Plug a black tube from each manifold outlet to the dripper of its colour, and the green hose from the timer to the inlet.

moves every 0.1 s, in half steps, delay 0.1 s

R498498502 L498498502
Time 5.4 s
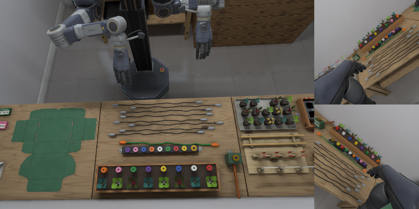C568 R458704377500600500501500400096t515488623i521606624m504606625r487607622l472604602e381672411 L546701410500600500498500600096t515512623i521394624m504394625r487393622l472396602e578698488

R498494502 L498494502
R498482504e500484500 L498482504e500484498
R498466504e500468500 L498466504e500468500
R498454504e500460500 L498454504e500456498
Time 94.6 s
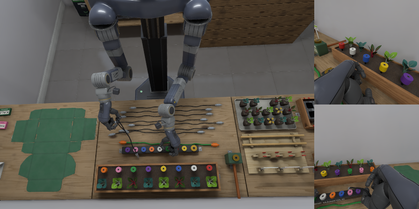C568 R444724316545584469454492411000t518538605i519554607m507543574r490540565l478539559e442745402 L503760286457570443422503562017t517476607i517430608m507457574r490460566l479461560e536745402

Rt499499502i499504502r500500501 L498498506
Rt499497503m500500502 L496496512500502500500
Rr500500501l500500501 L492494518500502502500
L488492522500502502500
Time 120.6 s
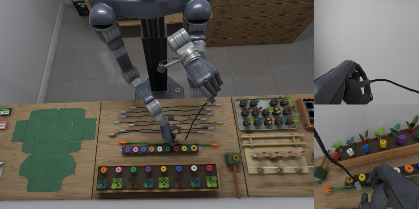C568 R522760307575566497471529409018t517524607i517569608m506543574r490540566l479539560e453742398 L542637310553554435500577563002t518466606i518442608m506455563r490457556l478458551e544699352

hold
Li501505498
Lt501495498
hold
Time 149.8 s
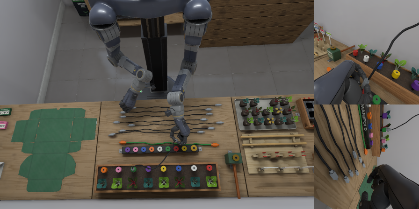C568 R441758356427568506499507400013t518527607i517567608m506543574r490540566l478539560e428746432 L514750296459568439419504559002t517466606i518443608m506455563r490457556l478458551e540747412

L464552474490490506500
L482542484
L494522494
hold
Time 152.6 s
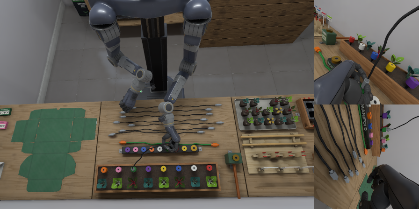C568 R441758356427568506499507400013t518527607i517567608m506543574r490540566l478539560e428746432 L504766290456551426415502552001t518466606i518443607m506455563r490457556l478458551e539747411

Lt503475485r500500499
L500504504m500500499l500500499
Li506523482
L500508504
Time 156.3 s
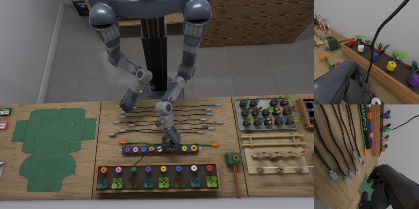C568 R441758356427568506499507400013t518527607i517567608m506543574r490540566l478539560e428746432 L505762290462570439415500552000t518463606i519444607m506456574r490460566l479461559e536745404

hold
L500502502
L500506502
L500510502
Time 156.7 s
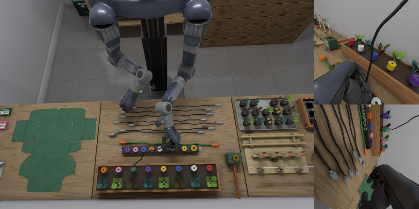C568 R441758356427568506499507400013t518527607i517567608m506543574r490540566l478539560e428746432 L505762290462570439415500552000t517463606i518443608m506456574r490460567l478461560e536745404

L502512502
L502512502
hold
hold
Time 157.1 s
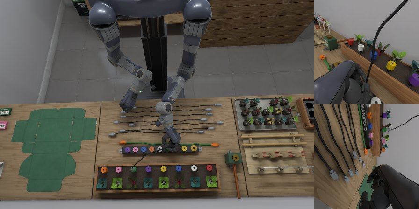C568 R441758356427568506499507400013t518527607i517567608m506543574r490540566l478539560e428746432 L505763290462569438415500553000t519463606i518442608m506456575r490460567l478461560e536745404

hold
hold
hold
Lt498501502
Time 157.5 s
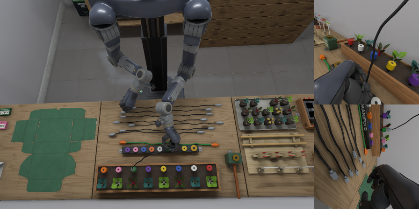C568 R441758356427568506499507400013t518527607i517567608m506543574r490540566l478539560e428746432 L505763290462569438415500553000t519463606i518442608m506456575r490460567l478461560e536745404

Lt497501502
L502514504
L502520504i500501500
L502526506
L502532508t496501502
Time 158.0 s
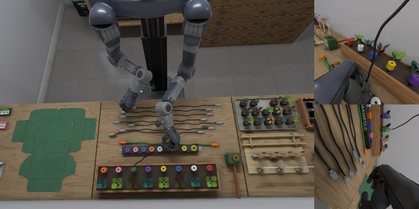C568 R441758356427568506499507400013t518527607i517567608m506543574r490540566l478539560e428746432 L505763290462569438415501553000t519463606i518443608m506456575r490460567l478461560e536745405

L504536510
L504538510t498499499i500501500m500500499r500500499l500500499
L504538508t498496498i500504499m500500497r500500497l500500497
Lt499492496i501507498l501500497
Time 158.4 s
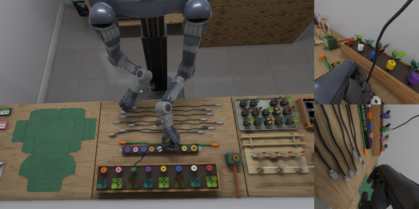C568 R441758357427568506499507400013t518527607i517567608m506543574r490540566l478539560e428746432 L504763290462568437415501553000t520463606i519443606m506456574r490460566l478461560e537746405

Lt499489495i501509497m500500497r500500497
Lt499487493i502511496m500500497r500500497l501499497
Lt499488494i502510496m500500497r500500497
Lm500500497r500500497
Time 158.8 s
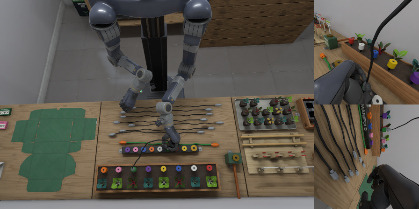C568 R441758356427568506499507400013t518527607i517567608m506543574r490540566l478539560e428746432 L505765291462568438415501553000t521463605i519444605m507456571r490460563l479460557e537746405

Lm500500497r500500497l500500498
hold
Lm500500497r500499497l500500498
hold
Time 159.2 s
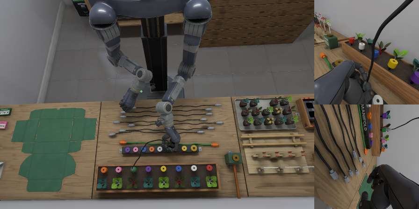C568 R441758357427568506499507400013t518527607i517567608m506543574r490540566l478539560e428746432 L505765291462569438415501552000t522463605i521444605m507456567r490460559l479460553e537746406

Lm500500497l500499498
hold
Li500510497m500499498r499499499
hold
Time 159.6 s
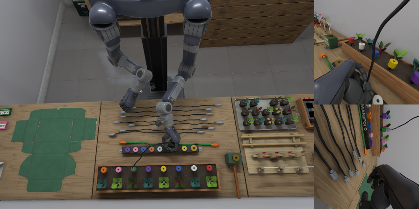C568 R441758356427568506499507400013t518527607i517567608m506543574r490540566l478539560e428746432 L505765291462568438415501552000t522463605i521444605m507456563r490459557l478459551e537746406

Ll500499499
L500514502t497492496i499508497m500500501r500500501l500500501
L498500500t496500499i498501500m500501505r500500502l500500503
L498496500t496508502i498493502m500500508r500500506l500501505
Lt496510501i498489502m500499507r500501505l501502506
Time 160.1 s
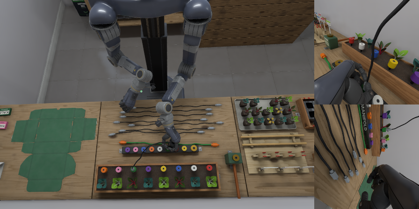C568 R441758356427568506499507400013t518527607i517567608m506543574r490540566l478539560e428746432 L505765291463570439415500552000t520464605i520444606m507456566r490458558l478459553e536746405

Lt497511502i498488502m500500506l501502505
L500498504t498506501i498494501m500501504r500500502
L500484502t500501500i499499500r500500502
L500468502r500500502l500500501
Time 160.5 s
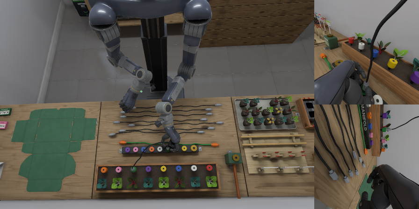C568 R441758356427568506499507400013t518527607i517567608m506543574r490540566l478539560e428746432 L505764291463570439415500552015t517474607i517432608m507456573r490459563l479461559e536746405

L508450512r500500502
L516438526r500500502
L533446548504504496500
L553462569510508490500
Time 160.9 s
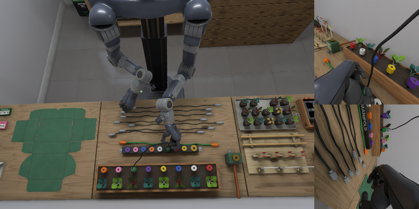C568 R441758356427568506499507400013t518527607i517567608m506543574r490540566l478539560e428746432 L506755293462570439415500552014t517473607i517433608m507456574r490459565l478461559e537746406

L559476567516514486500
L553488553522518482500
L549496539524518478500
L546500533524518476500
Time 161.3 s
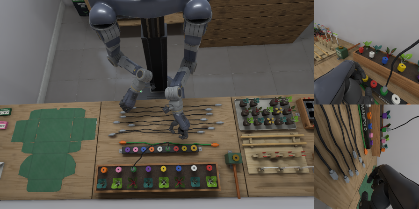C568 R441758356427568506499507400013t518527607i517567608m506543574r490540566l478539560e428746432 L519749308466582453421502562013t517473607i517433608m507456574r490459566l478461559e540747414

L546502535522520476500
L548502537520520474500
L548504537518518472500
L548506539516518472500
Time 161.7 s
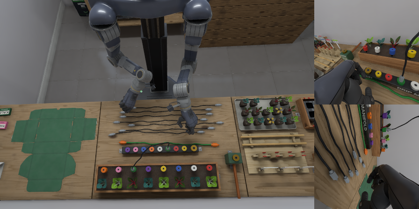C568 R441758356427568506499507400013t518527607i517567608m506543574r490540566l478539560e428746432 L529750315475592470430505572013t517473607i517433608m507456574r490459566l478461559e541747415

L549506539516518472500
L549506539516518472500
L549506539518518472500
L549506539516518470500
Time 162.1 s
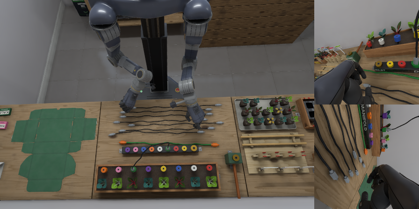C568 R441758356427568506499507400013t518527607i517567608m506543574r490540566l478539560e428746432 L540752324493598484442509581013t517473607i517433608m507456574r490459566l478461559e541748418

R502500502 L549508541516518470500
R508502504 L549508541514518472500
R512502506 L549508541514518472500
R512502506 L549508541514518470500
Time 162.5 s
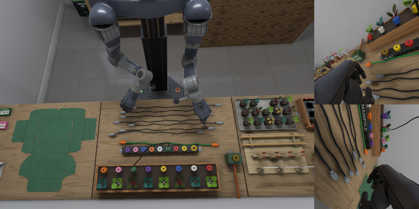C568 R442758356427568506499507400013t518527607i517567608m506543574r490540566l478539560e428746431 L554754334516599497458510590013t517473607i517433608m507456574r490459566l478461559e542747426

R514504504 L549508541514518470500
R516504504 L549510543514518470500
R516502506 L549510543514518470500
R516504506 L549508543514518470500
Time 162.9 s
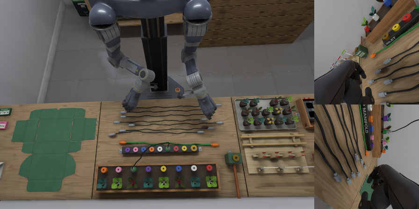C568 R445759357427568506499507400013t518527607i517567608m506543574r490540566l478539560e428747430 L564756342535594503470508595013t517473607i517433608m507456574r490459566l478461559e541747433

R516504506 L549510543514518470500
R516502506 L551510543512518470500e487484556
R514502506 L549510541512518472500e485480556
R510502504 L545510541512518474500e491478552
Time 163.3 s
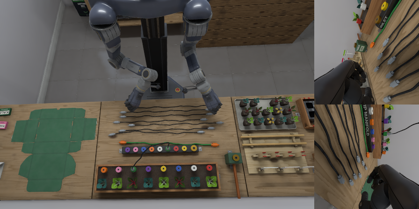C568 R449760358427568506499507400013t518527607i517567608m506543574r490540566l478539560e429747427 L578758352559581507487502599013t517473607i517433608m507456574r490459566l478461559e539743448

R508502504 L540508537510516476500
R508502504 L536508532508512478500
L524504522506508486500
R502500502
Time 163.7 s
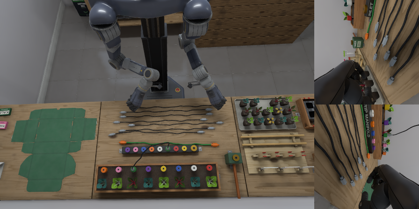C568 R450761359427568506499507400013t518527607i517567608m506543574r490540566l478539560e430747427 L586759359571570506496496600013t517473607i517433608m507456574r490459566l478461559e538739456

hold
hold
hold
L500500502
hold
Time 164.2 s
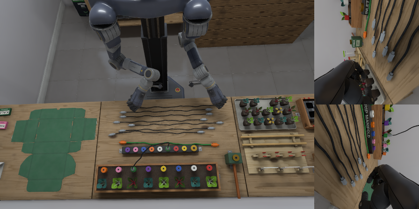C568 R451761359427568506499507400013t518527607i517567608m506543574r490540566l478539560e430747426 L587760360573568505498494600013t517473607i517433608m507456574r490459566l478461559e538739457

R498500502
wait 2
R498520504 L498520502
R498542506 L498542502500502498500
R498558506 L498558504
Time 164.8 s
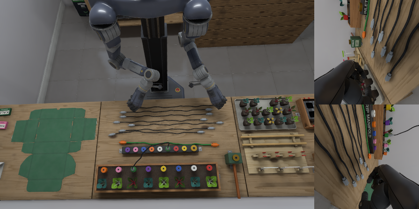C568 R451764359427568506499507400013t518527607i517567608m506543574r490540566l478539560e429747427 L587763359573568505498494600013t517473607i517433608m507456574r490459566l478461559e538738457

R500566506 L498566504
R500560506500500498500 L498560504
R500544504 L500546502
R500524508500504500500 L500532502
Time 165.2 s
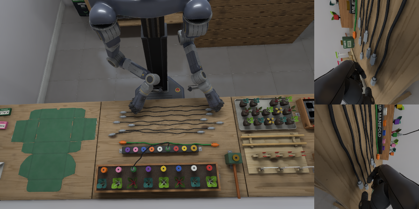C568 R451778360427568506499507400013t518527607i517567608m506543574r490540566l478539560e427746431 L587777360573568505499494600013t517473607i517433608m507456574r490459566l478461559e537737460

R500510514500508500500 L500522502
R502502518500510500500 L498514502
R502500518500510500500 L500508502
R502506510 L500504502
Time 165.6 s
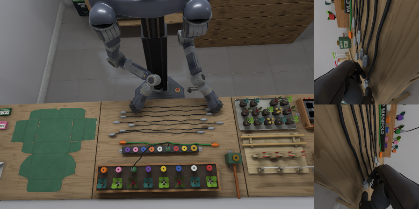C568 R451779363427568511492507401013t518527607i517567608m506543574r490540566l478539560e427746430 L587780360573568505499495600013t517473607i517433607m507456574r490459566l478461559e537737460

R500512504
R500512502
R500510502
hold
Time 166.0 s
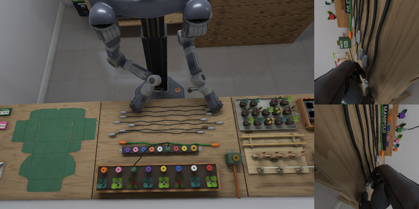C568 R451781364427568511491507401013t518527607i517567608m506543574r490540566l478539560e427746430 L587780360573568505499495600013t517473607i517433607m507456574r490459566l478461559e537737460

hold
Rt500505500i501495500 Lt500495500i500505501
hold
Li501505500
R500504502i501495500 Li501506500
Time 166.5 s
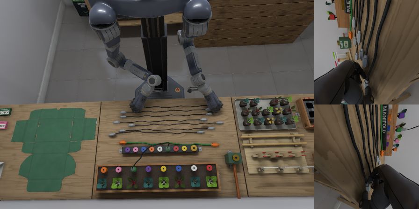C568 R451781364427568511491507401009t518530607i517565608m506543574r490540566l478539560e427746430 L587780359573568504499495600009t517470607i517435608m507456574r490459566l478461559e537737460

Rt500501500i501495500 Lt500499500
Rt500501500i501495500 Lt500499500i500505500
R500504504502500500500t500502500i501495500 Lt500497500i500501500
Rt500503500 Lt501492495i502509495m500500499r500500499l501500499
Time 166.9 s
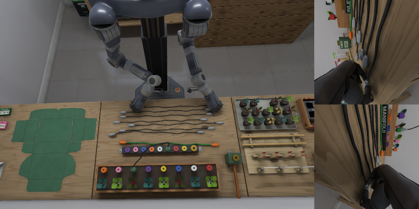C568 R451781363427568511491507401005t518533607i518562608m506543574r490540566l478539560e427746430 L587780359573568504499495600005t517468607i518440608m507456574r490459566l478461559e537737460

Rt500503498i500496498 Lt502483490i504517489m500500497r500500497l501500497
Rt501512492i502487492m500500498r500500497l501500498 L500504502t503479486i505522485
R498504504t503520486i505480486m500500497 Lt502480488i504519487m500500497r500500497
Rt503522486i505479486m500500497r500500497l501500497 Li504519488m500500497r500500497l501499498
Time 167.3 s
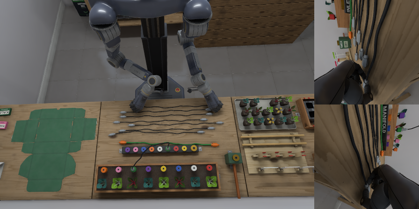C568 R451781363428568511491507401003t517534606i518560607m506543573r490540566l479539559e427746430 L587780359573568505499495600002t518466606i518441607m507456571r490459564l479461557e537737460

Ri505479487m500500497r500500497 Lt502481488i504518489m500500497l501499498
Rt502521487i504480488m500500497r500500497l501500498 Lt501483489i503517490m500500497r500500497l500500498
Rt502520487m500500497r500500497l500500498 Lt501484490i503516491m500500497l500500498
Rt502519488i504481489m500500497r500500497l500500498 Lt501486492i503515492m500500497r500499497l500500498
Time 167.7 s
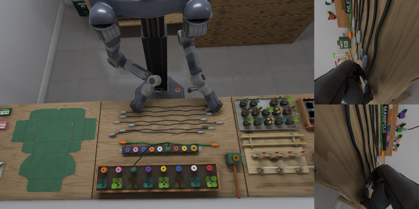C568 R451781364428568511491507401002t518535606i518560607m506543569r490540562l479539556e427746430 L587780359573568504499495600002t518466606i518441607m507456568r490459561l479460555e537737460

Rt501517489i503482490m500500497l500500498 Lt501487492i502514492m500500497l500499498
Rt501516490i503484491m500500497r500501497l500501498 Lt501488493i502513493r500499498l500499498
Rt501515490i503485491m500500497l500501498 Lt500489494i501512494m500499498r500499498
Rt501514491m500501498l500501498 Lt501490494i499510494l500499499
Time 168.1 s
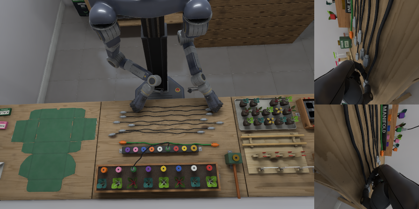C568 R451781364428568511491507401002t518535607i519560608m506543566r490540559l479540553e427746430 L587779359574568504499496600002t518466606i522442608m507456564r490459558l478459552e537737459

R498496502500500498500t501513492i503486492r500501498 L498502504502502502500t501490495i499509495r500499499
R500484502500500494500i503487493m500501499l500501499 L500484502502500506500t501491495r499499499
R502470500500500488500t500511493i502489494m500501499r499501499 L498472502502498512500i500509495
R504466500498502480500t500506496i500493496r499501499l500501499 L494464502500498518500t501495497i500506497
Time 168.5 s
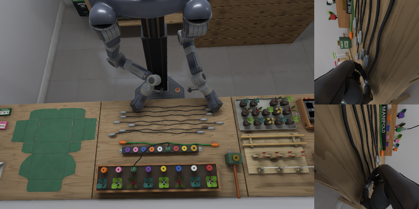C568 R451779364430570511491507401002t518535606i521559608m506544563r490542556l478541551e427746431 L587778360571570505499495600003t518466606i519442608m507455563r490457556l478458551e537737459

R504466502498502474500t500504498i498495498r499502499 L494466502500498524500t501498498i500503498
R504466502496502472500 L492466500500498530500
R506468500496502470500r500501500 L492468500500498530500m500500501r500500501
R506472498498502470500 L492472500500498530500t500497498
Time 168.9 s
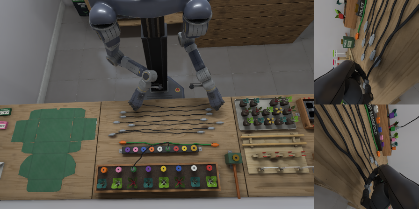C568 R453772364445583511491507401003t517534606i518559608m506545563r490543555l478542551e425745434 L585771360556583505498495600003t519467606i518441608m507455563r489457556l478458551e538739456

R504476500498502474500 L494476500500498528500i501505498
R504482500496502478500i501496498 L494480500500500522500t500496498m500500499r500499499
R502488502498502486500t501504498 L496488502500500514500t500495498i501506498
Ri500496498 L498494502
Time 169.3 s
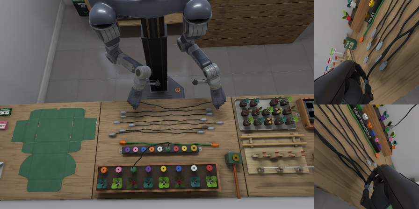C568 R455768363461591510491507401003t517534606i519559608m506545563r490543556l478542551e425745437 L583767360541591506499494600003t519467606i519442608m507455564r490457557l478458551e537742451

R500500502500500498500t501505498i500495498
L500498502500500502500
Lt500495498i501505498
L500500502
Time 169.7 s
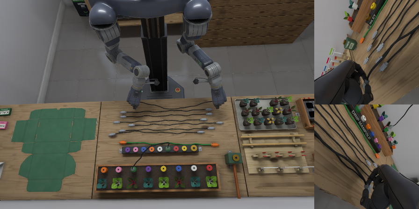C568 R455768363463593510491508401003t518534606i518559608m506545563r490543556l478542551e425745437 L583767360538592505499494600003t518467607i519442608m507455563r490457556l478458551e537742449

Lt499496498i500504498
Lm500500501r500501500
R494496496498502496500 L488498496498498504500r500501501l501500501
R486488488494506488500 L466496490498496512500m500500502
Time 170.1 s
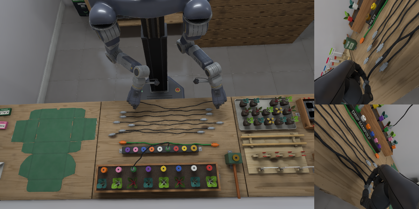C568 R455768363463592510491508401003t518534606i518559608m506545563r490543556l478542551e425745437 L583767360538592506499494600003t518467607i518442608m507455563r490457556l478458551e537742449

R478484480492510478500 L446492481496494520500t501497498r500500501l501501501
R472480474490514472500 L432490475494494528500r500500501
R468476472488516470500 L422488471494492532500
R466476470486516468500 L418488471494492532500
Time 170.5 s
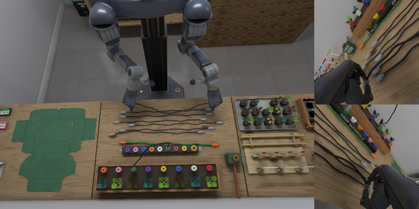C568 R451765359478597508485504401003t518534606i518559608m506545563r490543556l478542551e426744440 L572766356524597504496497600003t518467607i518442608m507455565r490458558l479459552e538743447

R466476468486516468500 L418490471494490532500
R466476468486516470500 L418490469492490532500
R466476466486516470500 L418490467492490532500
R466476466486516468500 L416488467492488532500
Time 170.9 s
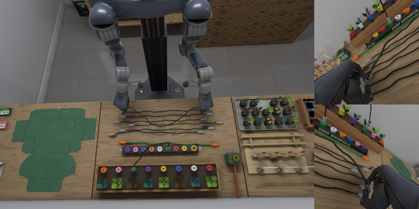C568 R444759350505600498472500404003t518534606i518559608m506545563r490543556l478542551e430744444 L551763347497600498488501599003t518467607i518442608m507455565r490458558l479459552e540744444

R466476464486518470500 L416488465492488532500
R467478462486518470500 L416490465490486532500t499496498
R467478462484518470500 L416490465490484532500
R467476460484518472500 L414490463490482532500
